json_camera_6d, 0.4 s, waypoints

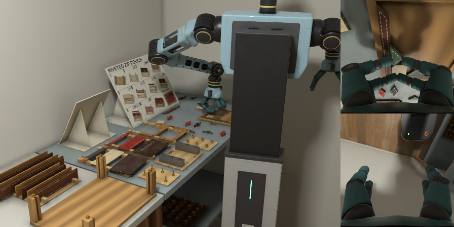R 696 -112 1832, 0 94 35, -96 -9 25, 112, tips 19 -66 131, 19 66 131, -19 66 131, -19 -66 131. L 203 0 2034, -5 96 28, 86 18 -48, 14, tips 19 15 109, 19 -15 109, -19 -6 108, -19 6 108. Base. Camera 739, 0 -94 -35
{"right": {"position": [0.696, -0.112, 1.832], "rotation": [-0.267, 0.340, -0.902, -0.964, -0.093, 0.250], "gripper": 0.112, "thumb": [0.019, -0.066, 0.131], "index": [0.019, 0.066, 0.131], "middle": [-0.019, 0.066, 0.131], "ring": [-0.019, -0.066, 0.131]}, "left": {"position": [0.203, 0.000, 2.034], "rotation": [0.507, -0.212, 0.835, 0.860, 0.183, -0.476], "gripper": 0.014, "thumb": [0.019, 0.015, 0.109], "index": [0.019, -0.015, 0.109], "middle": [-0.019, -0.006, 0.108], "ring": [-0.019, 0.006, 0.108]}, "base": [0.000, 0.000, 0.000]}

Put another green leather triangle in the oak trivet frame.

{"right": {"position": [0.696, -0.112, 1.832], "rotation": [-0.267, 0.340, -0.902, -0.964, -0.093, 0.250], "gripper": 0.112, "thumb": [0.019, -0.066, 0.131], "index": [0.019, 0.066, 0.131], "middle": [-0.019, 0.066, 0.131], "ring": [-0.019, -0.066, 0.131]}, "left": {"position": [0.205, 0.001, 2.034], "rotation": [0.508, -0.217, 0.833, 0.860, 0.182, -0.477], "gripper": 0.000, "thumb": [0.019, 0.013, 0.108], "index": [0.019, -0.011, 0.107], "middle": [-0.019, -0.005, 0.107], "ring": [-0.019, 0.004, 0.107]}, "base": [0.000, 0.000, 0.000]}
